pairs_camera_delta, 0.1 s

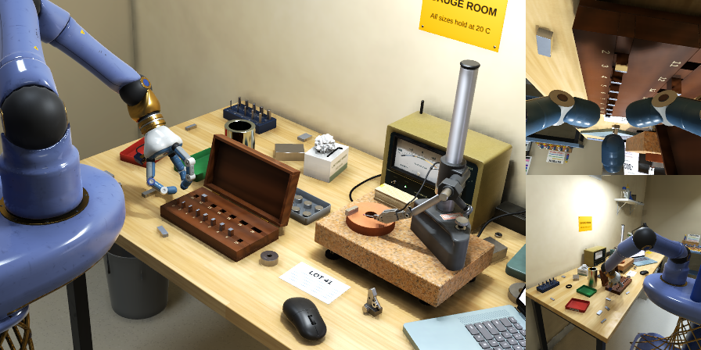R -179 32 1722, 43 90 -7, 87 -40 30, 23, tips 0 -20 133, 17 9 132, -17 9 132. Base. Camera 942, 3 -87 -48

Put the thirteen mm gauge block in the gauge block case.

position x=-3 y=-6 z=+1 rotation rx=-3.2 ry=-17.1 rz=+4.1 grip=+3 thumb thumb_x=+0 thumb_y=-1 thumb_z=+0 index index_x=+1 index_y=+0 index_z=+0 middle middle_x=-1 middle_y=+0 middle_z=+0 | base forward=+0 left=+0 turn_left=+0.0
